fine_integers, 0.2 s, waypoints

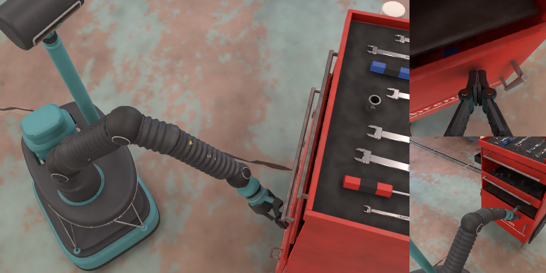R 628 484 489, 72 24 -65, 32 -95 0, 0. Camera 898 93 1900, -42 23 -88, 56 83 -6
62774,48409,48855,-26979,-4460,-12489,0

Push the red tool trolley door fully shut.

59506,45737,49167,-27267,-4492,-11971,4000
